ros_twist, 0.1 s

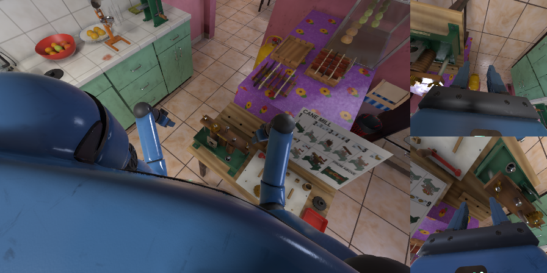R 492 -85 1062, 18 10 -98, -59 80 -3, 49. L 421 396 1014, 41 -11 -90, 26 97 0, 41. Base. Camera 88 26 1731, 41 19 -89, 41 -91 0

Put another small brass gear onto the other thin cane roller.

right_twist: {linear: {x: -0.074, y: -0.202, z: -0.098}, angular: {x: -0.05, y: 0.17, z: 0.09}}
right_gripper: {position: 0.049}
left_twist: {linear: {x: 0.000, y: 0.000, z: 0.000}, angular: {x: 0.00, y: 0.00, z: 0.00}}
left_gripper: {position: 0.041}
cmd_vel: {linear: {x: 0.000, y: 0.000}, angular: {z: 0.00}}
